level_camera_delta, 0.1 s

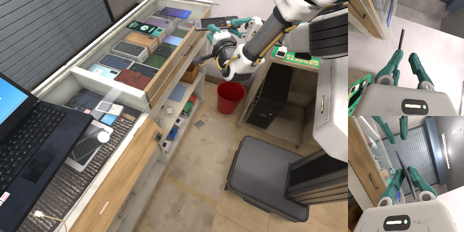R 189 343 597, -97 -24 4, 24 -97 -1, 6. L 102 327 539, -25 0 97, 0 -100 0, 13. Camera 1368, -6 84 54, 100 7 0

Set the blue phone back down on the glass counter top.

R500500500500500501494 L500500500
